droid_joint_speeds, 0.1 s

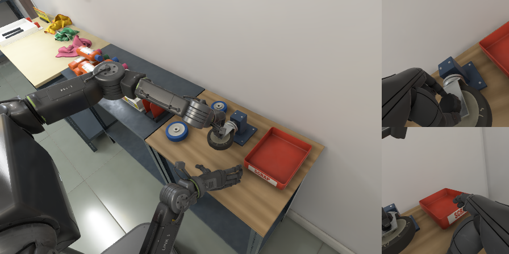R joints -3 11 -23 120 -21 -52 97, 519 -101 96, 63 56 -54, 70 -71 7, 81, tips 12 -31 89, 18 110 90, 3 111 91, -11 111 88, -26 105 69. L joints 85 8 -100 75 49 -81 98, 608 -6 123, 1 -1 -100, -93 -38 -1, 18, tips 15 -20 104, 12 -63 105, 5 -38 53, -9 -36 47, -18 -35 42. Torso joints 733. Base. Camera 295 -407 741, 30 59 -75, 79 -59 -15

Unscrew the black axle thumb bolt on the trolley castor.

[0.00, 0.00, 0.00, 0.00, 0.01, 0.00, 0.00, 0.00, 0.000, 0.000, 0.000, 0.000, 0.000, 0.000, 0.000, 0.000, 0.000, 0.000, 0.000, 0.000, 0.000, 0.000, 0.000, 0.00, -0.01, 0.00, -0.01, 0.00, 0.00, -0.01, 0.75, 0.002, 0.028, 0.004, 0.001, -0.028, 0.002, 0.000, 0.000, 0.000, 0.000, 0.000, 0.000, 0.000, 0.000, 0.000, 0.000, 0.000, 0.000, 0.00]
